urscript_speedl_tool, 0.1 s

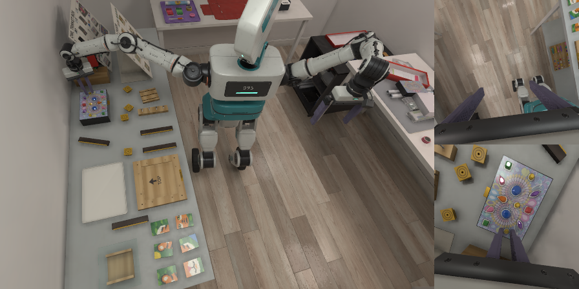R -611 1045 936, 0 100 0, -86 0 -51, 20. L 516 696 560, 0 100 0, -99 0 -10, 128. Base. Camera 1121, 9 85 52, 99 -10 0

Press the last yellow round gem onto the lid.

speedl(in_tool([0.005, 0.030, -0.026, 0.00, 0.00, 0.00]), a=5) # right
rq_move(215) # right
speedl(in_tool([0.000, 0.000, 0.000, 0.00, 0.00, 0.00]), a=5) # left
rq_move(0) # left
set_base([0.000, 0.000, 0.00])
